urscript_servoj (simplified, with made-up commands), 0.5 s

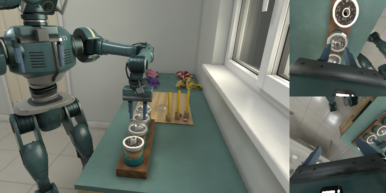R joints 123 38 -90 112 -58 99 -103, 350 -121 392, 0 0 -100, 0 100 0, 110. L joints 84 33 -85 88 -95 91 2, 510 148 175, 0 0 -100, -80 -61 0, 42. Torso joints 410. Base. Camera 1018 -344 530, -65 67 -36, 72 70 1
right: servoj([2.1411, 0.6648, -1.5644, 1.9598, -1.0145, 1.7231, -1.8015])
right: rq_move(0)
left: servoj([1.4629, 0.5728, -1.4859, 1.5299, -1.6622, 1.5965, 0.0314])
left: rq_move(159)
set_torso([0.410])
set_base([0.000, 0.000, 0.0000])

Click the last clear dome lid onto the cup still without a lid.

left: servoj([1.5040, 0.8426, -1.4353, 1.7406, -1.6003, 1.6662, -0.0271])
left: rq_move(149)
set_base([0.000, 0.000, -0.0002])
